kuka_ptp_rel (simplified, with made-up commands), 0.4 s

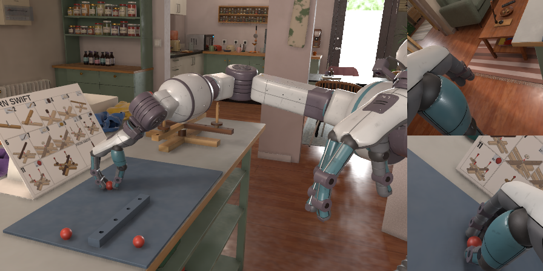R joints -34 113 67 97 61 -71 74, 818 -525 881, 0 -1 -100, 79 -62 1, 14, tips 22 40 153, 33 74 154, 9 75 154. L joints 145 54 -75 132 82 -97 77, 585 138 1089, 0 0 -100, -100 0 0, 119, tips 21 14 152, 30 -130 154, 6 -130 154. Torso joints 275. Base. Camera 1025 494 1331, -43 -86 -28, -90 44 3

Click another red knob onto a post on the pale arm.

R: PTP_REL {A1 3.75, A2 0.24, A3 0.60, A4 -0.44, A5 2.63, A6 -3.05, A7 -2.60}
R: GRIP(0.4)
R: SET_thumb({thumb_x -0.8, thumb_y -5.4, thumb_z 3.5})
R: SET_index({index_x 0.6, index_y 1.2, index_z 1.4})
R: SET_middle({middle_x -0.1, middle_y 2.4, middle_z 1.9})
L: PTP_REL {A1 0.00, A2 0.06, A3 0.03, A4 0.05, A5 0.02, A6 0.01, A7 -0.01}
